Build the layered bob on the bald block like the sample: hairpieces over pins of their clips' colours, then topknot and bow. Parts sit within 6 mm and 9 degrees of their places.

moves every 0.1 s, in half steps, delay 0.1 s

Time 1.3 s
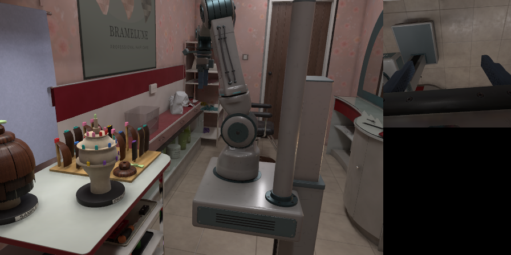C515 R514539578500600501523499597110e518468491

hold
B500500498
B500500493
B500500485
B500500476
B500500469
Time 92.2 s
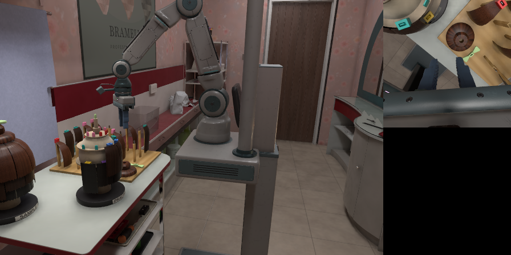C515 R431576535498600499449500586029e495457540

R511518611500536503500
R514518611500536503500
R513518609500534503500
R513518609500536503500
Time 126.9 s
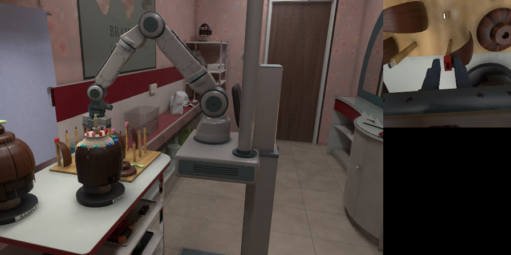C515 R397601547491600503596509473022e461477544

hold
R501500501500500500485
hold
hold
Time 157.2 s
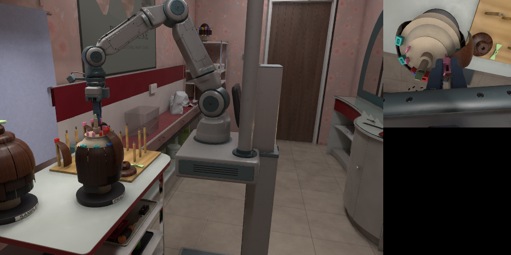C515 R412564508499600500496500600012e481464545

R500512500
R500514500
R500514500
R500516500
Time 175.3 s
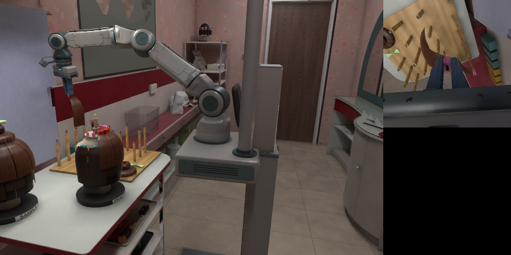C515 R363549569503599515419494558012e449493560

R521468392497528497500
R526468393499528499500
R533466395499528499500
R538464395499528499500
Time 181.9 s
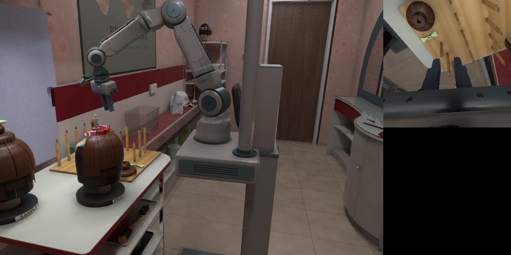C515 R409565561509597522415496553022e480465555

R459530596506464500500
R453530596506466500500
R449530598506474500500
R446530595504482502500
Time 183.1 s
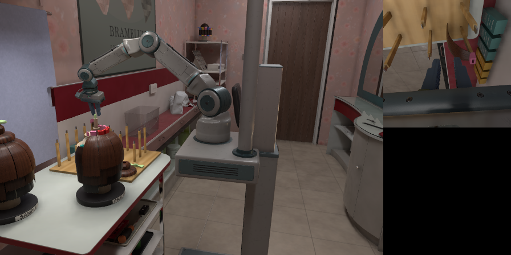C515 R376583615503595532404494527022e456494577

R443522562504500502500
R458516543504500502500
R478506521
hold
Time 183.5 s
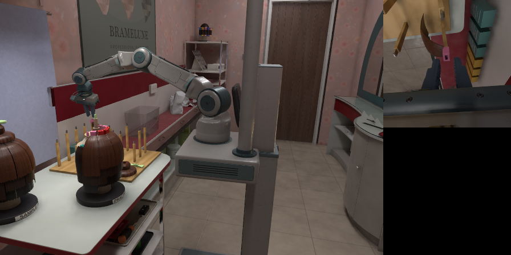C515 R366588627502594535404492526022e446513580

R500498500
hold
R499504499
R504520499
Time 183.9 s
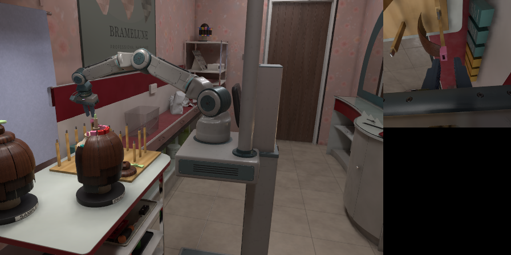C515 R365588627502594535404492526022e446512580

R507536499
R506536500e504510513
R503524500e503510511
R501510501e500506506
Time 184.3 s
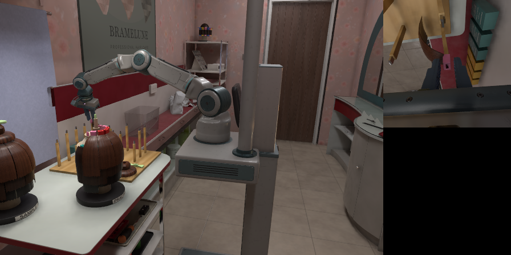C515 R366594627502594535404492526022e446514581

R500504500e500502500
hold
R500500500499500501485
hold
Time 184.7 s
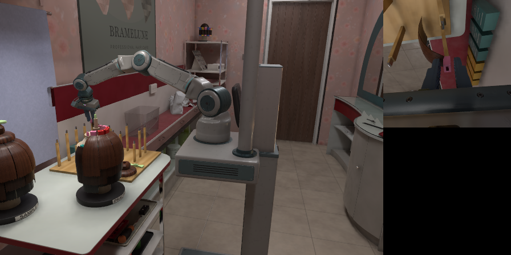C515 R366594627502594535404492526022e446514582

hold
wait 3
R503480500
R504456496
R510426482501506499500
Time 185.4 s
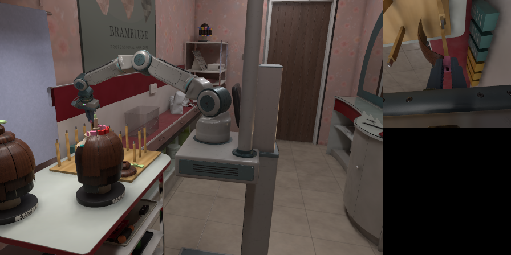C515 R366594627501594535404491526012e447514582

R515410466500512497500
R517406445499520499500
R520412431499526499500
R524420417500532497500
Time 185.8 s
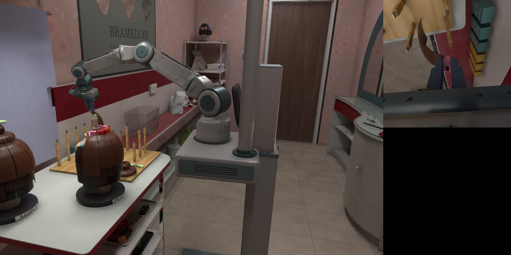C515 R370575619505594534407492536012e450501576

R525428413500534497500
R527438406499536499500
R528444402497538497500
R528450396497540497500
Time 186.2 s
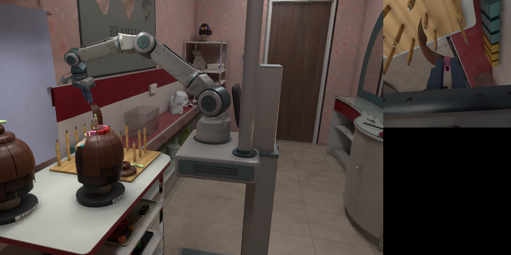C515 R374562603513594532417492555012e452494569

R528456393499540496500
R530460395500540497500
R530460395499540499500
R528460393497540497500
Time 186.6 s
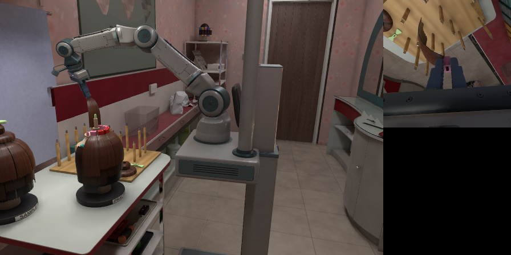C515 R380552579523594526438494578012e454486557

R528458393497540497500
R528458393499540499500
R528460393497542500500
R528460393497542500500
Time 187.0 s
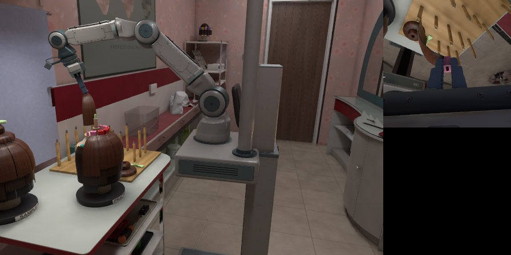C515 R384544559529594518459496591012e455483551

R526460393496540498500
R527458392499540499500e509488472
R527460392499540499500e512488472
R527464395497540500500
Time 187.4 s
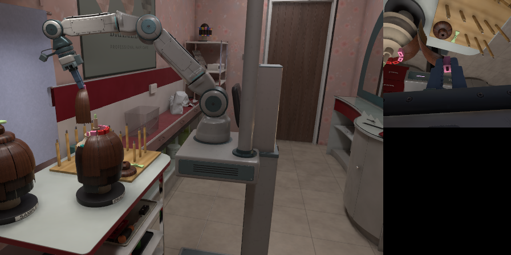C515 R389536537533594507486497599012e457480544

R526470393497542500500
R526482393497542500500
R526498393497540500500
R524522397497538500500
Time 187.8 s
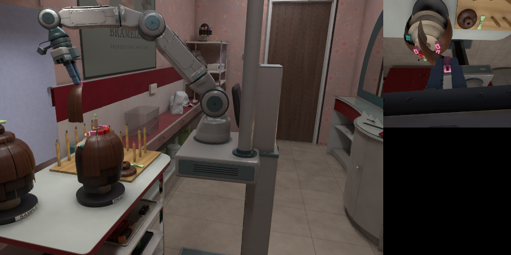C515 R394530515534594496515498599012e460477537

R522546404497536500500
R518570417497532500500
R516584427499528501500
R514594437499524501500
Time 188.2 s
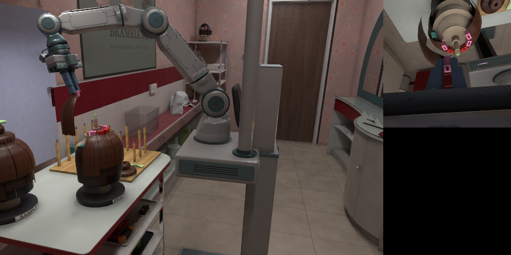C515 R398538495531594487540500592012e463475532

R516596447499522501500
R520586475499516501500
R527568505499510501500
R529542528
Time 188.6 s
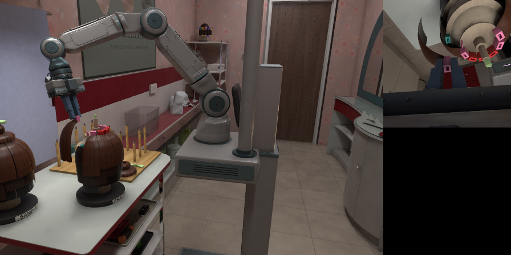C515 R402559485528594481554501584012e463475529

R525522532500502500500
R514508520
R505502509
hold
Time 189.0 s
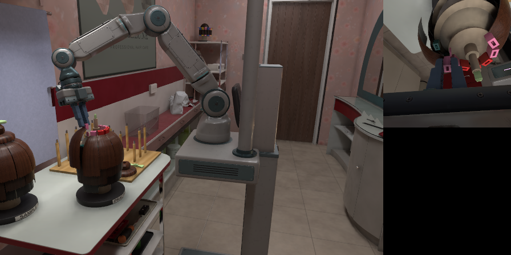C515 R406564490528594480555501583012e465473531

hold
R501502504
R503504506501500501500
R503508506
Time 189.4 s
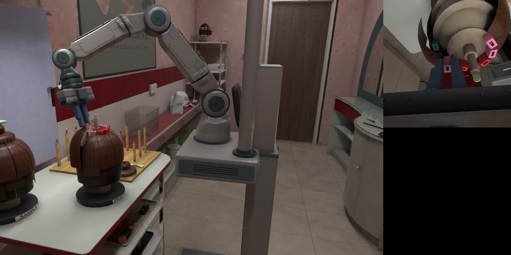C515 R406564490528594481555501584012e465473531

R501508504
R500512503
R500514503
R500516500
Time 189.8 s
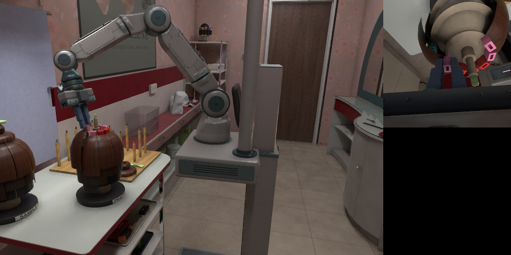C515 R407566491527594481555501583012e465473531

R500516500
R500518500
R500516500
R500510500
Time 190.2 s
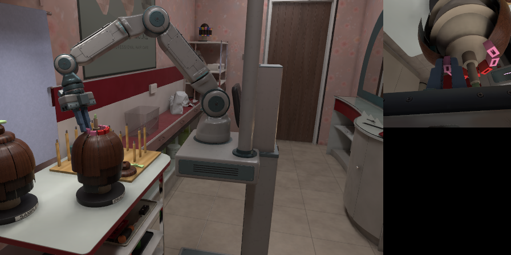C515 R407569491527594481555501583012e464474531

hold
hold
R499500501500502500510
R499500501500502500505
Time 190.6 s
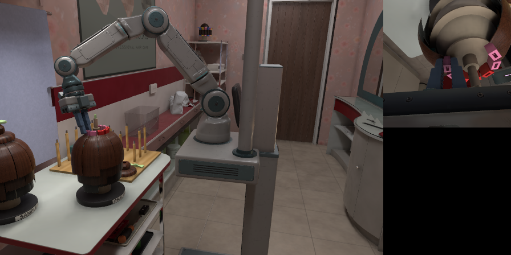C515 R407570491527594481555501583012e463475531

hold
hold
hold
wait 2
R500480497
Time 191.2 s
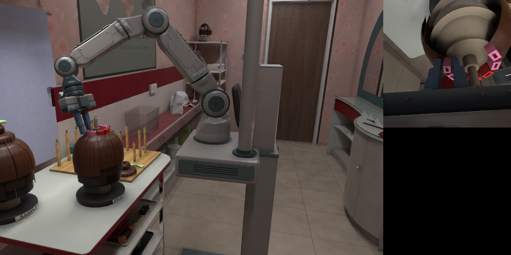C515 R407570491527594481556501583017e463475531

R497458494
R495428491
R496412496500498500500
R497408511501496501500
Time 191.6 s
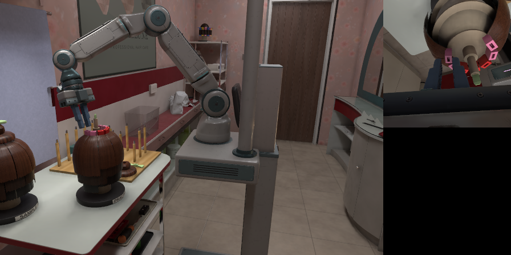C515 R406560490527594481556501583017e467472531

R499426531503492503540
R500472564505484509540
R502518589505478511540
R507546601507474513522
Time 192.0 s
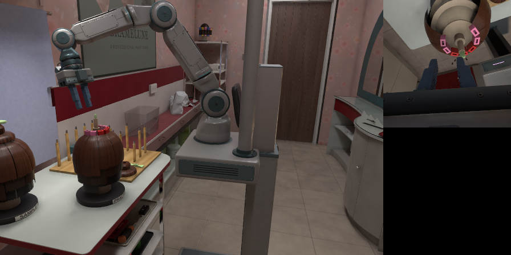C515 R406549498524596486549501587056e472468534

R511550599508472514500
R521552595507472516500
R527552593505474514500
R536556587505480514500
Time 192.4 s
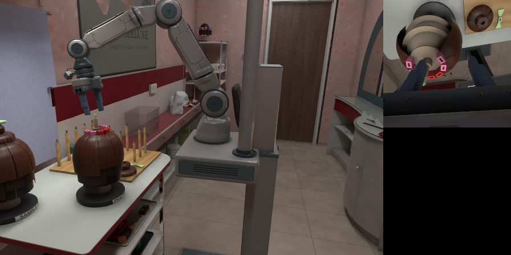C515 R409558516518598493533501594068e477465538

R539562576505488514500
R541572563504494513500
R538584552503498511500
R531594539503500509500e484510521
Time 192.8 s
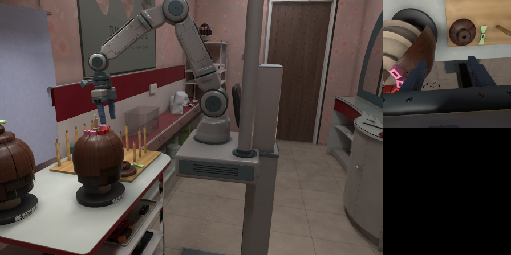C515 R417571532509600498524500597068e483462542

R527598529501500507500e466518519
R523602525500500506500e453526514
R521602522501500504500e446532510
R521604519501500504500
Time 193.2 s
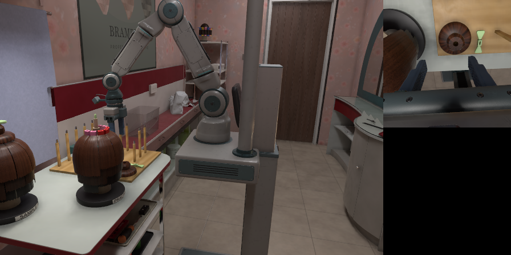C515 R422591539503600499523500597068e477465545

R519598518501500504500
R516578517501500504500
R511554512
R505526506
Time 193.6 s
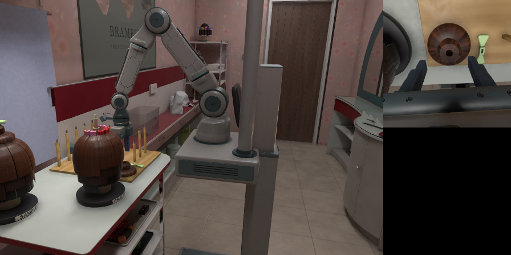C515 R426611543501600500523500597068e465474547

hold
R500500500
hold
R500504500
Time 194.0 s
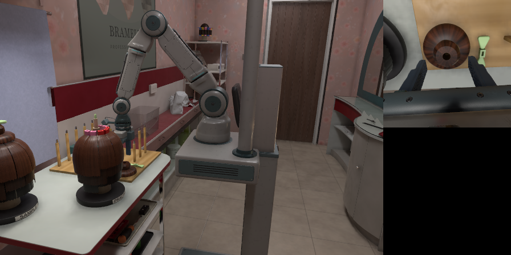C515 R427614543500600500523500597068e463475547

R497522500
R494544500
R494552500
R497544500
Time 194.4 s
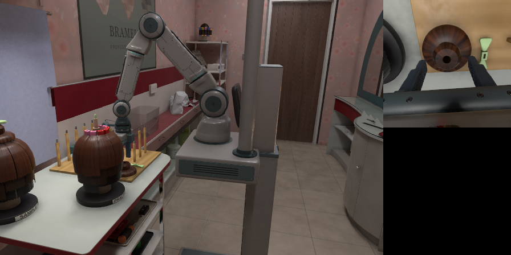C515 R426620543500600500523500597068e457481546

R500524500
hold
hold
R500500500500500500472
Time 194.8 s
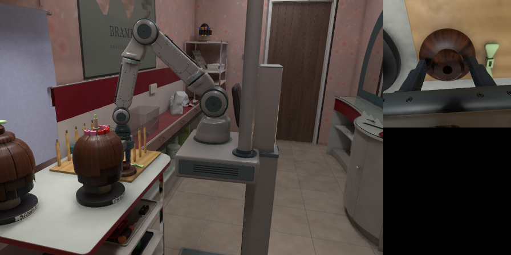C515 R426625543500600500523500597068e455483546

hold
hold
hold
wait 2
R501478501
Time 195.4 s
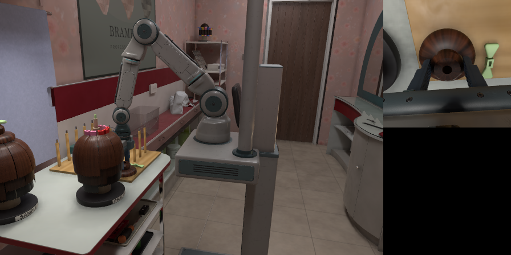C515 R426625543500600500523500597051e455483546

R500454500
R500424497
R499406493
R496392490
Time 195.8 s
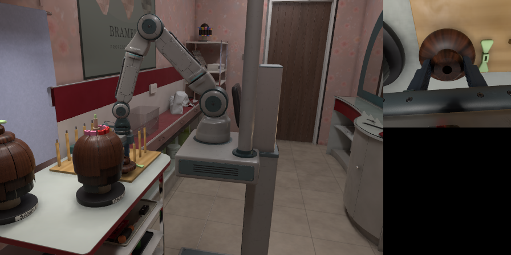C515 R426616543500600500523500597051e461477546

R495390486
R493390481500500500500
R493390481
R492390483
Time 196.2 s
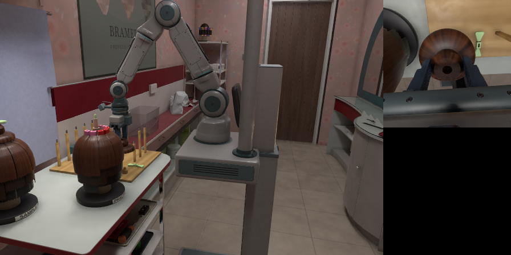C515 R425594540500600500523500597051e478465545

R492390480
R488396470
R484400457
R477408444
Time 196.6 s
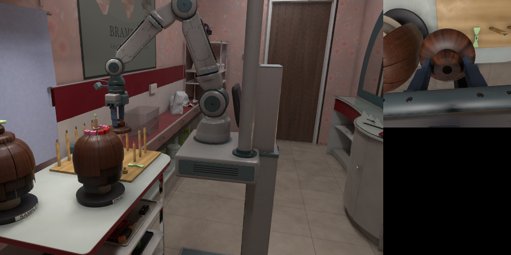C515 R423572536500600500523500597051e492459541

R472414436
R472418430
R474424431
R479444446
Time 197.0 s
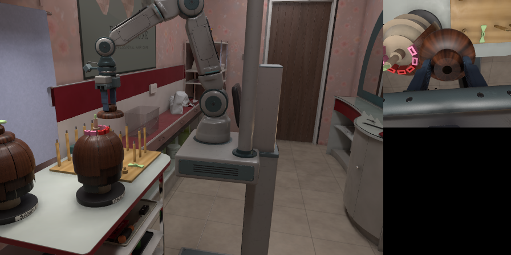C515 R418551521500600500523500597051e496457537

R484470463
R491490481501502499500
hold
R500500500500500500500
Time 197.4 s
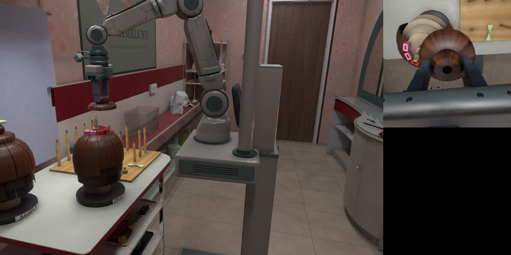C515 R415545514501600500524499597051e494458536

hold
hold
R499500476
R497502450
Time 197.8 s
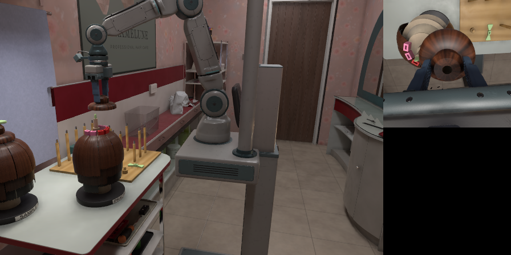C515 R415545515500600500524500597051e495458536

R495504433
R493506435
R496516449497500500500
R497526467
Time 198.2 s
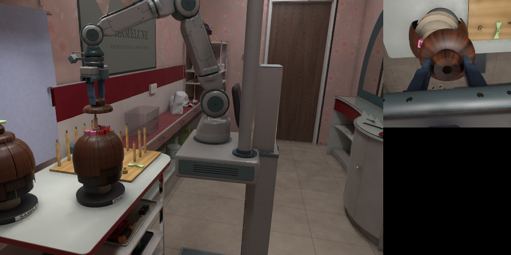C515 R414546503501600500524499597051e491459534

R499532484
R499530496
R500524500
R500520500
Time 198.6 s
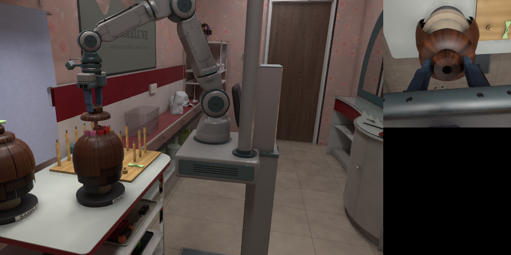C515 R413553499501600499524501597051e487461532

R500526500
R500532500
R500536500
R500534500
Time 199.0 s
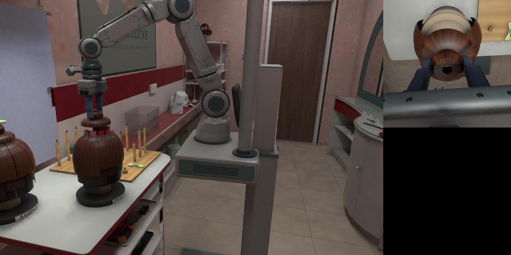C515 R413558499500600499524501597051e485461532

R500528500
R500518500
R501508501
R501504501
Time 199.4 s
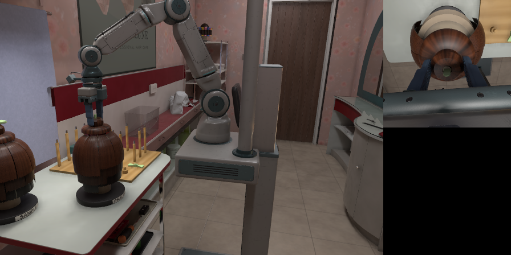C515 R413563498501600499524501597051e482463532

hold
hold
R500502500500500500512
hold
hold
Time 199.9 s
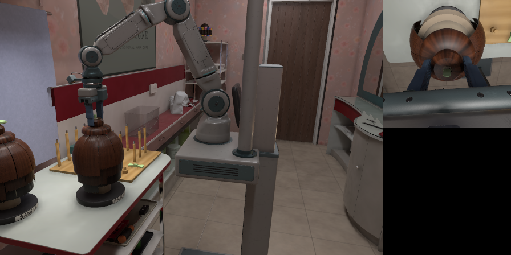C515 R413564499500600499524501597063e482463532

hold
hold
hold
R499474501
R500448506
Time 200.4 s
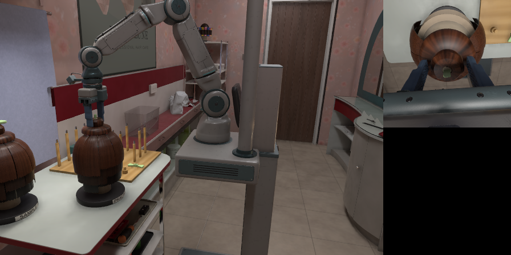C515 R413564499501600499524501597063e482463532

R509436527500500503500
R520446553501500504463
R528474579503500506500
R531508591503500509500
